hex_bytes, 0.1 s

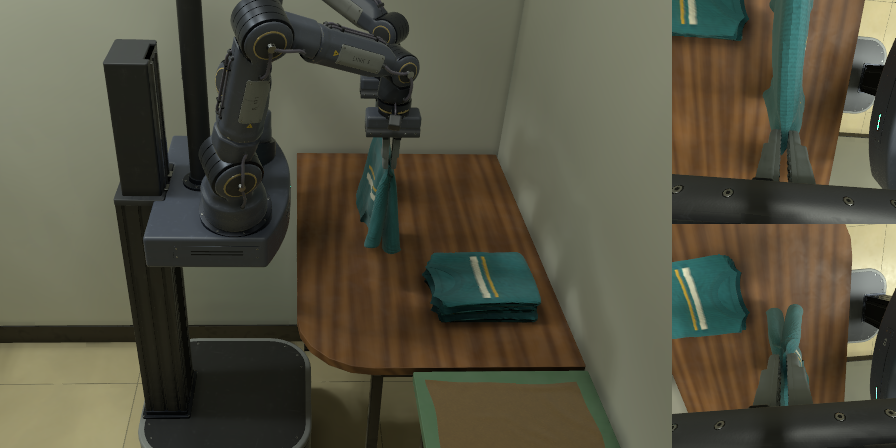R 141 829 1439, 0 100 4, -100 0 -4, 6. L 134 830 1615, -1 100 -2, -100 -1 -3, 6. Base. Camera 1163, 2 57 82, 100 -3 0

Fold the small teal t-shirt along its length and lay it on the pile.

8047F68047FC7FA800F178047F68037FB7F9800F108A56BE800
